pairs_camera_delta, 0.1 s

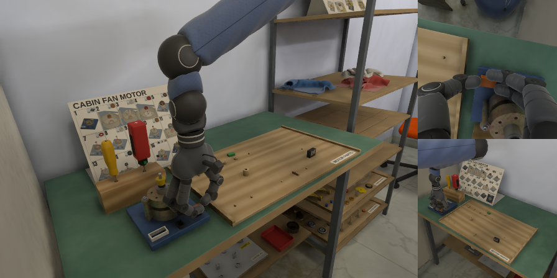R -26 172 632, 7 92 38, -73 31 -61, 16, tips 0 -23 159, 15 7 159, -15 24 161. Base. Camera 445, -7 -92 -39

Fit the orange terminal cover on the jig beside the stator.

position x=+0 y=+2 z=+1 grip=-15 thumb thumb_x=+0 thumb_y=+4 thumb_z=-2 index index_x=+0 index_y=+0 index_z=+0 middle middle_x=+0 middle_y=-6 middle_z=-2 | base forward=+0 left=+0 turn_left=+0.0
